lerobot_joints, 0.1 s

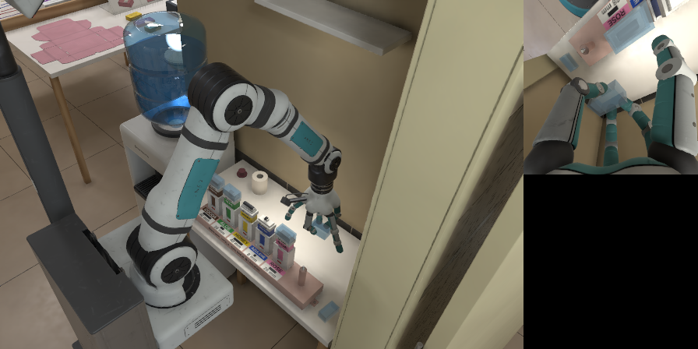R joints 5 21 118 -6 40 -5, 518 -60 214, 1 -7 -100, 100 8 1, 28, tips 0 -21 147, 90 -30 145, 12 18 146, -12 19 147, -95 -31 143. Torso joints 785. Base. Camera -191 -551 1185, 51 53 -68, 74 -68 3
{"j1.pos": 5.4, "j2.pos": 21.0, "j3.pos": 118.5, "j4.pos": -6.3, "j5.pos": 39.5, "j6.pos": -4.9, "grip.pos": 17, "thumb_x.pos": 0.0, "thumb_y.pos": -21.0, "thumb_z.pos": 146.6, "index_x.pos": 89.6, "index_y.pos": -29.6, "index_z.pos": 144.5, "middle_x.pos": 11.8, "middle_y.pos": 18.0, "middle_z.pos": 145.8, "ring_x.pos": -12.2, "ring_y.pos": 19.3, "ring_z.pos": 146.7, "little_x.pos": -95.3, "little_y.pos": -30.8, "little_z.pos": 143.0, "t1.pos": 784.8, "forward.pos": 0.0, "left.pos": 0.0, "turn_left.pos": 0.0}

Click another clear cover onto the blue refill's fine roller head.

{"j1.pos": -2.2, "j2.pos": 16.8, "j3.pos": 123.1, "j4.pos": -6.5, "j5.pos": 40.3, "j6.pos": 3.9, "grip.pos": 8, "thumb_x.pos": 0.0, "thumb_y.pos": 5.7, "thumb_z.pos": 130.0, "index_x.pos": 88.8, "index_y.pos": -28.6, "index_z.pos": 145.4, "middle_x.pos": 2.8, "middle_y.pos": -2.0, "middle_z.pos": 133.8, "ring_x.pos": -1.0, "ring_y.pos": -3.5, "ring_z.pos": 132.7, "little_x.pos": -99.4, "little_y.pos": -33.0, "little_z.pos": 140.4, "t1.pos": 784.7, "forward.pos": 0.0, "left.pos": 0.0, "turn_left.pos": 0.0}
